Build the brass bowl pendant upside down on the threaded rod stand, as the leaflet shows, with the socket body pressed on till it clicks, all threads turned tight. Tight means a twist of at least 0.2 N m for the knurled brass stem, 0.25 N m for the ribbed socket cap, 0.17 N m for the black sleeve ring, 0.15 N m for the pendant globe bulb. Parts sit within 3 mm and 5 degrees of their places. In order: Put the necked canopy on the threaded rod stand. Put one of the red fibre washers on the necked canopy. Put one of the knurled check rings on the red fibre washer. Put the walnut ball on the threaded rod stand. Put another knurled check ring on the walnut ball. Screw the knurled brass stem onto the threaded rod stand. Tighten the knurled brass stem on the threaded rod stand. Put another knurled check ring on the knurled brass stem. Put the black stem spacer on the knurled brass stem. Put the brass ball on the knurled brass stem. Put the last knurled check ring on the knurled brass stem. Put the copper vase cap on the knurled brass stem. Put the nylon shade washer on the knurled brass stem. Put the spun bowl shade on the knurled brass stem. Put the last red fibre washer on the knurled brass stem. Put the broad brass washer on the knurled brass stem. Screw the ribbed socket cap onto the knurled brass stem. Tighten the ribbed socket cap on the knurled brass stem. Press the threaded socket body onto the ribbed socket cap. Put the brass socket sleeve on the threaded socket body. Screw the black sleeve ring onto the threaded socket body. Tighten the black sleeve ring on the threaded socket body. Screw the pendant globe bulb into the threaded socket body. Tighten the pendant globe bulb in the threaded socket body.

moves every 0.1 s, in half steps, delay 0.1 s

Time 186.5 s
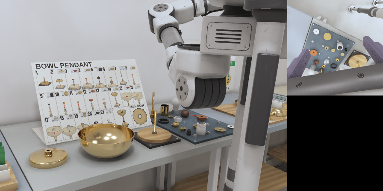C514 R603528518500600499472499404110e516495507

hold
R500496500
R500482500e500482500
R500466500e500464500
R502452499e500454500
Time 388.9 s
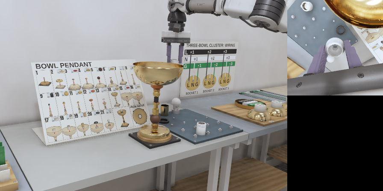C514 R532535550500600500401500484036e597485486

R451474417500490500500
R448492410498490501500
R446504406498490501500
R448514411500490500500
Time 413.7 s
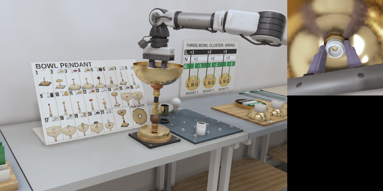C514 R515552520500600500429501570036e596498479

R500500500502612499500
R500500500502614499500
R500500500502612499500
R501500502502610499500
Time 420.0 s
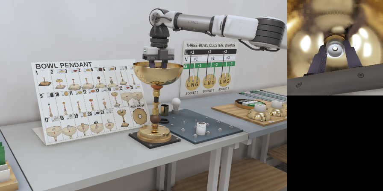C514 R515552520500600499597500524036e595502478

R500500500502608499500
R500500500502606499500
R500500500499594498500
R500500500499578498500
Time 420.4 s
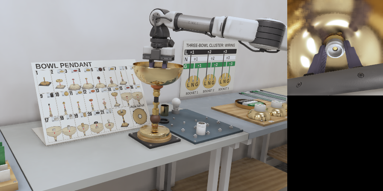C514 R515552520500600500590500457036e595503477

R500500500499564498500
R500500500499554498500
R500500500500536500500
R500500500500520500500
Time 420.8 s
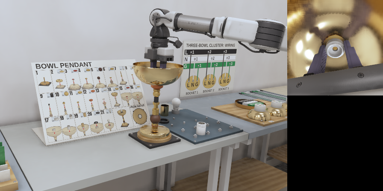C514 R515552520500600500565500424036e595504477

R500500500500514500500
R500500500500512500500
R500500500500512500500
R500500500500512500500
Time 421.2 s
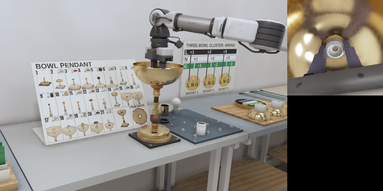C514 R515552520500600500558500418036e595504477

hold
hold
R500500500500504500510
R500500500500504500509
hold
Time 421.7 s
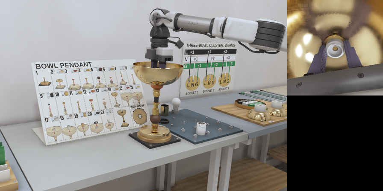C514 R515552520500600500556500417036e595504477

hold
hold
hold
R500496500
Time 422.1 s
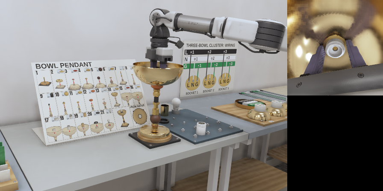C514 R515552520500600500555500416045e595504477

R500472500
R500444500
R503418501499498498500
R512408501499496498505
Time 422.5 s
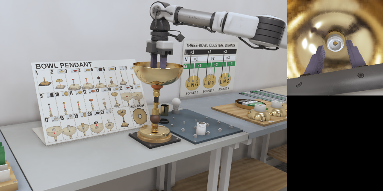C514 R515544520500600500555500416045e595501478

R544432510500490500500
R579464519500484500500
R599484523500482500500e541494435
R604498525500480500500
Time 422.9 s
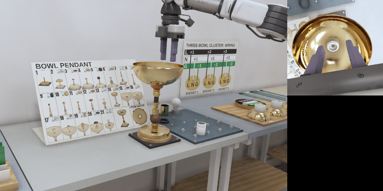C514 R527531523500600499562500421049e599493475

R604514525500480500500
R599528525502480499500
R587550522502480499500
R574572517501480497500
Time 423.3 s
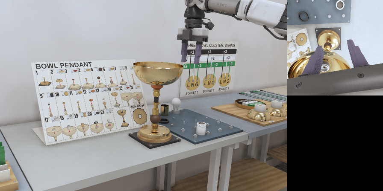C514 R548535528499600499573500431050e608494462

R558590515501480497500
R545598512502480499500
R533602509502482499500
R523604507502482499500
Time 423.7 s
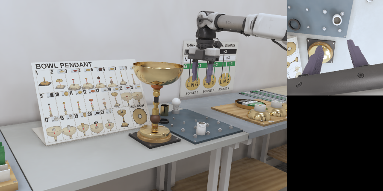C514 R560555531500600499582500443050e612501456

R516604506500480500500
R511604504500480500500
R508604503502482499500
R506598504502482499500
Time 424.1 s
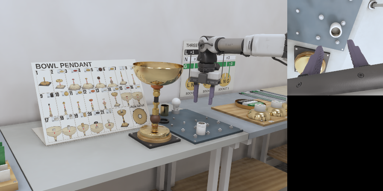C514 R563578532500600499590500455050e611511454

R505578502500486500500
R503556501500492500500
R501530502
hold
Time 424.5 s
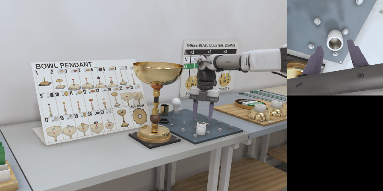C514 R564594532501600499593499463050e610519455

R500500500
hold
R500502500
R499518498500498500500
R499536498
R500540500
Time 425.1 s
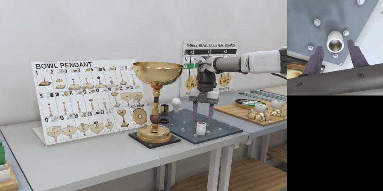C514 R564597532501600500593499464050e610522455

R500536500
R500520500
R500506500
R500500500
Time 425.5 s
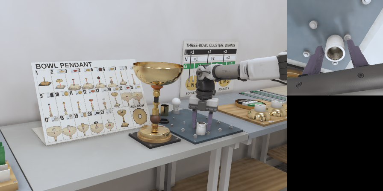C514 R564603531501600499593499464050e610524456

R500500500500500500460
R500500500500500500460
R500500500500500500460
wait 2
R500500500500500500463
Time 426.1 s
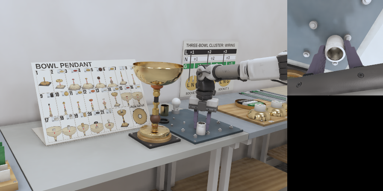C514 R564603531500600499593499464036e610524456

hold
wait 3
R500480500
R500456500500496500500
R497428497500490500500e507470490
